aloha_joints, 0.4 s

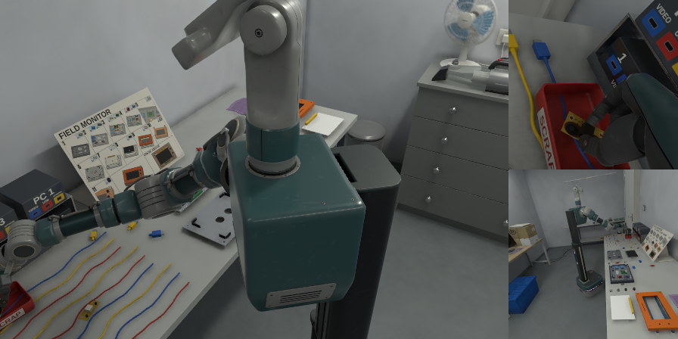R joints 40 31 -38 58 36 -42 15, 700 -282 845, 8 1 -100, 100 -1 8, 4, tips 15 34 125, 16 60 125, 6 45 63, -10 43 56, -22 41 51. Torso joints 802. Base. Camera 158 502 1715, -12 -82 -57, -99 16 -2
[0.704, 0.549, -0.656, 1.006, 0.632, -0.739, 0.255, 0.04, 0.015, 0.034, 0.125, 0.016, 0.060, 0.125, 0.006, 0.045, 0.063, -0.010, 0.043, 0.056, -0.022, 0.041, 0.051, 0.802, 0.000, 0.000, 0.000]

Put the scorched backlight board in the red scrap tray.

[0.702, 0.520, -0.659, 0.927, 0.653, -0.676, 0.212, 0.01, 0.016, 0.047, 0.120, 0.017, 0.048, 0.121, 0.006, 0.045, 0.063, -0.010, 0.044, 0.055, -0.021, 0.041, 0.052, 0.802, 0.000, 0.000, 0.000]
